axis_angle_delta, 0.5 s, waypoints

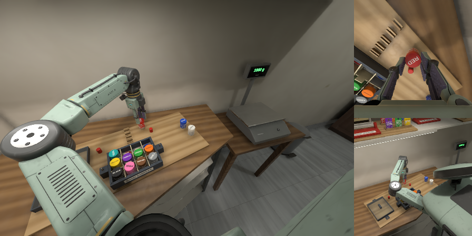R 793 -77 913, 0 0 -100, 74 -68 0, 37. Base. Camera 233 -38 1349, 69 -34 -64, -44 -90 0

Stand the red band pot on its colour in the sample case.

position: -3.6 2.5 6.4; gripper: 3.3
